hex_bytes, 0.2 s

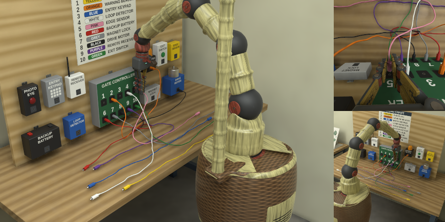R -131 794 1909, -6 100 4, -64 0 -77, 12. Base. Camera 1733, 0 43 90, 100 0 0

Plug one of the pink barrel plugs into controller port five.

7EE802808800800800FF2800800800
